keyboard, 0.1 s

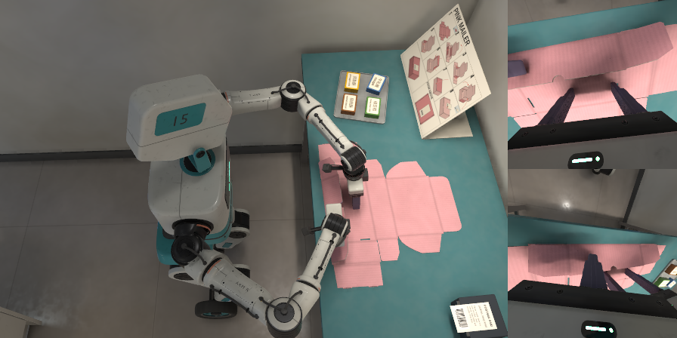R 201 1406 538, 15 92 38, -4 -37 93, 0. L 280 1432 661, 16 99 0, -2 0 100, 90. Base. Camera 2329, -5 88 47, 100 5 0

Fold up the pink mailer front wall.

R> d1 f1
